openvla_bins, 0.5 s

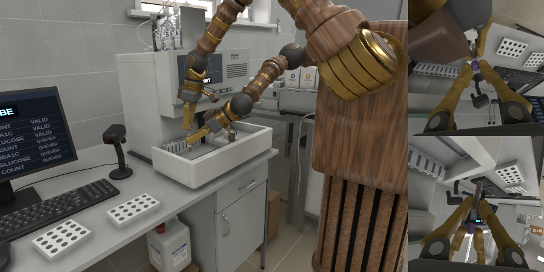R -43 11 840, -79 53 31, -15 31 -94, 10. L -55 -39 825, -16 92 37, -27 32 -91, 13. Camera 478, -4 -95 -32

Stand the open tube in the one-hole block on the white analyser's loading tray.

128 128 128 128 128 128 1 128 113 123 128 128 128 0
